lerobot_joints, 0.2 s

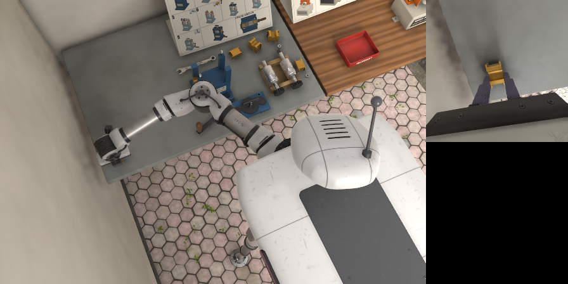R joints -18 91 -101 79 -95 81 -81, 592 501 26, 14 -1 -99, -1 -100 1, 29. Torso joints 649. Base. Camera -6 351 1587, 31 -12 -94, -39 -92 -1
{"j1.pos": -18.4, "j2.pos": 91.3, "j3.pos": -100.9, "j4.pos": 79.2, "j5.pos": -94.5, "j6.pos": 81.1, "j7.pos": -81.2, "grip.pos": 26, "t1.pos": 649.0, "forward.pos": 0.0, "left.pos": 0.0, "turn_left.pos": 0.0}

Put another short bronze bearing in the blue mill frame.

{"j1.pos": -13.8, "j2.pos": 94.7, "j3.pos": -98.8, "j4.pos": 84.6, "j5.pos": -92.4, "j6.pos": 83.2, "j7.pos": -80.9, "grip.pos": 0, "t1.pos": 649.1, "forward.pos": 0.0, "left.pos": 0.0, "turn_left.pos": 0.0}
